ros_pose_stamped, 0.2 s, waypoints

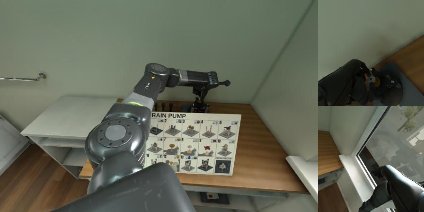R 443 -211 1308, 0 0 -100, 100 0 0, 96, tips 15 -12 123, 21 106 124, 4 106 125, -13 107 122, -28 104 102. L 555 564 977, 0 0 -100, -42 -91 0, 8, tips 17 -30 107, 18 -62 108, 6 -44 67, -10 -42 60, -22 -41 54. Base. Head 65 41. Camera 29 77 1487, 32 69 -65, 91 -42 0
right_pose: {position: {x: 0.4432, y: -0.2115, z: 1.3075}, orientation: {x: -0.707, y: -0.707, z: 0.001, w: 0.000}}
right_gripper: {position: 0.0960}
right_thumb: {thumb_x: 0.0150, thumb_y: -0.0120, thumb_z: 0.1231}
right_index: {index_x: 0.0211, index_y: 0.1056, index_z: 0.1242}
right_middle: {middle_x: 0.0039, middle_y: 0.1063, middle_z: 0.1253}
right_ring: {ring_x: -0.0125, ring_y: 0.1067, ring_z: 0.1216}
right_little: {little_x: -0.0281, little_y: 0.1044, little_z: 0.1022}
left_pose: {position: {x: 0.5546, y: 0.5638, z: 0.9766}, orientation: {x: 0.977, y: -0.213, z: -0.002, w: 0.001}}
left_gripper: {position: 0.0078}
left_thumb: {thumb_x: 0.0172, thumb_y: -0.0303, thumb_z: 0.1067}
left_index: {index_x: 0.0178, index_y: -0.0621, index_z: 0.1080}
left_middle: {middle_x: 0.0063, middle_y: -0.0440, middle_z: 0.0669}
left_ring: {ring_x: -0.0096, ring_y: -0.0416, ring_z: 0.0600}
left_little: {little_x: -0.0217, little_y: -0.0408, little_z: 0.0544}
base: {forward: 0.0000, left: 0.0000, turn_left: 0.000}
head: {pan: 1.136, tilt: 0.712}

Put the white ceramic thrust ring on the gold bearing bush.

right_pose: {position: {x: 0.4423, y: -0.2107, z: 1.3081}, orientation: {x: -0.707, y: -0.707, z: 0.000, w: -0.001}}
left_pose: {position: {x: 0.5549, y: 0.5640, z: 0.9737}, orientation: {x: 0.977, y: -0.213, z: 0.000, w: 0.000}}
left_gripper: {position: 0.0041}
left_thumb: {thumb_x: 0.0173, thumb_y: -0.0322, thumb_z: 0.1055}
left_index: {index_x: 0.0188, index_y: -0.0574, index_z: 0.1058}
left_middle: {middle_x: 0.0063, middle_y: -0.0440, middle_z: 0.0661}
left_little: {little_x: -0.0213, little_y: -0.0408, little_z: 0.0536}
base: {forward: 0.0000, left: 0.0001, turn_left: 0.000}
